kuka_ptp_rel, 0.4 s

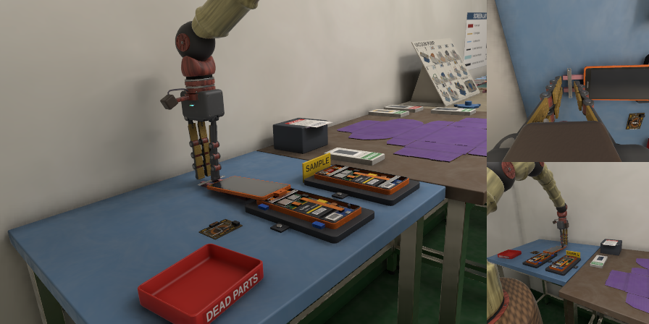R joints -37 47 11 65 0 56 104, 632 450 835, 0 0 -100, -92 -38 0, 27. Torso joints 145. Base. Camera -175 650 1088, 91 -32 -28, -35 -93 -8

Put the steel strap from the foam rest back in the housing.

PTP_REL {A1 0.12, A2 1.44, A3 -0.27, A4 -1.40, A5 0.00, A6 0.22, A7 -0.12}
